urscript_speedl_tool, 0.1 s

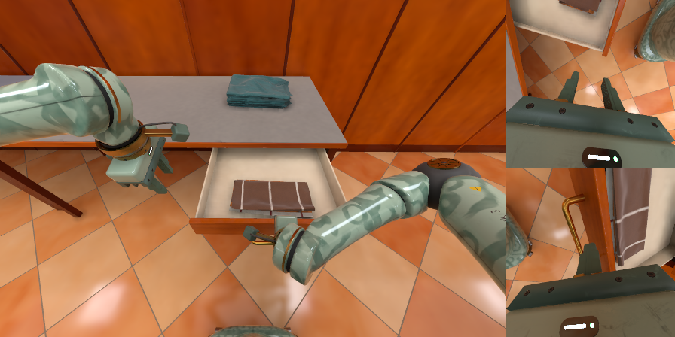R 76 486 183, 0 88 47, 2 -47 88, 0. L -206 305 243, 0 98 18, 1 18 -98, 42. Base. Head 0 48. Camera 1218, 0 74 67, 100 0 0

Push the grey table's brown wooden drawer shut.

speedl(in_tool([0.007, 0.000, 0.062, -0.10, 0.01, -0.04]), a=5) # right
rq_move(255) # right
speedl(in_tool([0.000, 0.000, 0.000, 0.00, 0.00, 0.00]), a=5) # left
rq_move(157) # left
set_base([0.000, 0.000, 0.00])
set_head([0.00, 0.00])
